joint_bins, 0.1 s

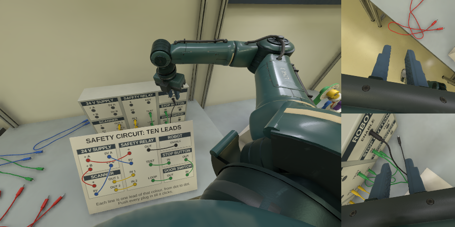R joints 116 64 -110 112 80 -100 115, 441 -376 292, 13 -38 -92, -94 -33 1, 25. L joints 72 111 -46 131 101 -81 26, 325 416 368, 46 1 -89, 1 -100 0, 25. Torso joints 497. Base. Head -41 40. Camera 94 -56 584, 58 -50 -64, -65 -76 0

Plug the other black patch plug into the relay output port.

131 148 129 133 120 128 105 57 128 128 128 128 128 128 128 57 128 128 128 128 128 128
